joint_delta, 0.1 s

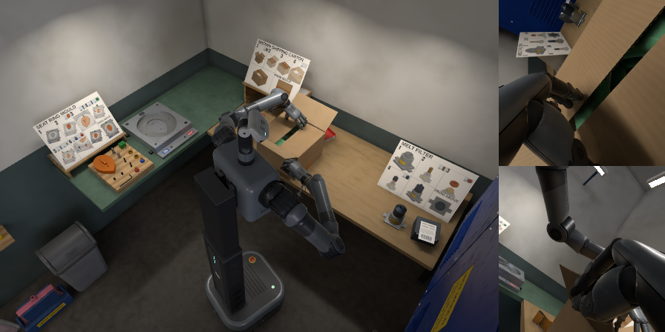R joints 21 47 -48 122 129 -33 -82, 346 96 260, -5 81 -59, -5 59 81, 0, tips 15 41 123, 24 51 125, 6 51 125, -13 52 121. L joints 32 55 -19 76 88 -68 -77, 655 373 218, 32 9 -94, -25 97 1, 96, tips 17 11 122, 29 -106 124, 6 -107 125, -18 -107 121. Torso joints 836. Base. Camera -487 -825 1694, 36 55 -75, 82 -57 -2

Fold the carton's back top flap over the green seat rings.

R556456421500451578538500t499501499i500498499m500500499r500500500 L501498500494502500495500t502497501i500499500m500500500r500500500 B500500500
